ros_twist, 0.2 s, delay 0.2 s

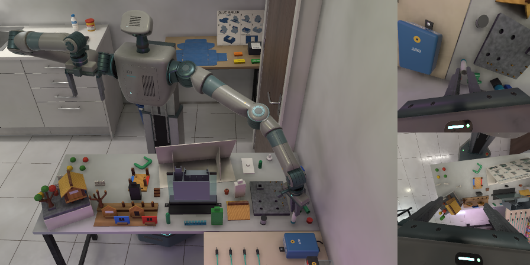R 425 -120 584, 0 0 -100, 0 100 0, 128. L 447 868 91, -13 12 -98, -71 -70 1, 19. Base. Camera 1633 743 1491, -74 -22 -63, -26 96 -2

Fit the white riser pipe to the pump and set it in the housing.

right_twist: {linear: {x: 0.000, y: 0.000, z: 0.000}, angular: {x: 0.00, y: 0.00, z: 0.00}}
right_gripper: {position: 0.128}
left_twist: {linear: {x: -0.121, y: 0.003, z: 0.124}, angular: {x: 0.03, y: 0.00, z: 0.26}}
left_gripper: {position: 0.000}
cmd_vel: {linear: {x: 0.000, y: 0.000}, angular: {z: 0.00}}
